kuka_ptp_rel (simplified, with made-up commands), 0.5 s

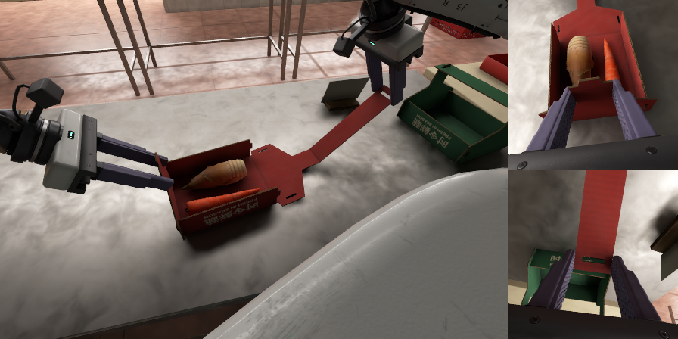R joints 123 81 -114 104 -109 113 -62, 365 -575 167, -10 -48 -87, 98 -22 0, 50. L joints 81 23 -82 81 -63 62 -54, 479 -77 115, -16 -70 -69, -98 22 0, 49. Torso joints 338. Base. Head -35 49. Camera 133 -45 464, 54 -38 -75, -58 -82 0

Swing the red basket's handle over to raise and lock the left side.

R: PTP_REL {A1 21.51, A2 -14.15, A3 -14.96, A4 -3.44, A5 19.95, A6 1.85, A7 7.27}
R: GRIP(41.2)
L: PTP_REL {A1 0.55, A2 0.08, A3 -0.95, A4 0.04, A5 0.76, A6 -0.58, A7 -0.32}
L: GRIP(40.8)
